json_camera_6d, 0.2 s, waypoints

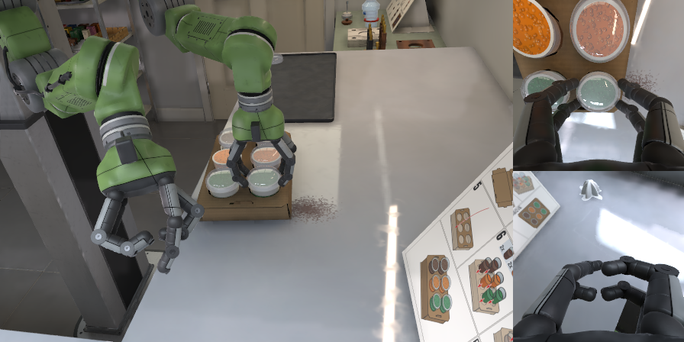R -112 108 508, 31 94 -16, -93 27 -23, 0, tips 0 0 147, 18 11 108, -18 11 108, -18 -11 108. L 14 8 822, 10 82 56, 99 -3 -12, 55, tips 19 35 147, 18 -36 146, -18 -36 146, -18 35 146. Base. Camera 545, -9 -82 -56
{"right": {"position": [-0.112, 0.108, 0.508], "rotation": [0.175, -0.219, -0.960, -0.935, 0.269, -0.231], "gripper": 0.000, "thumb": [0.000, 0.000, 0.147], "index": [0.018, 0.011, 0.108], "middle": [-0.018, 0.011, 0.108], "ring": [-0.018, -0.011, 0.108]}, "left": {"position": [0.014, 0.008, 0.822], "rotation": [0.081, -0.572, 0.817, 0.992, -0.034, -0.122], "gripper": 0.055, "thumb": [0.019, 0.035, 0.147], "index": [0.018, -0.036, 0.146], "middle": [-0.018, -0.036, 0.146], "ring": [-0.018, 0.035, 0.146]}, "base": [0.000, 0.000, 0.000]}

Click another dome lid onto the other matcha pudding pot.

{"right": {"position": [-0.113, 0.108, 0.508], "rotation": [0.174, -0.220, -0.960, -0.935, 0.270, -0.231], "gripper": 0.000, "thumb": [0.000, 0.000, 0.147], "index": [0.018, 0.011, 0.109], "middle": [-0.018, 0.011, 0.108], "ring": [-0.018, -0.011, 0.108]}, "left": {"position": [0.014, 0.003, 0.819], "rotation": [0.080, -0.571, 0.817, 0.992, -0.036, -0.122], "gripper": 0.038, "thumb": [0.018, 0.020, 0.144], "index": [0.018, -0.016, 0.142], "middle": [-0.018, -0.015, 0.142], "ring": [-0.018, 0.015, 0.142]}, "base": [0.000, 0.000, 0.000]}
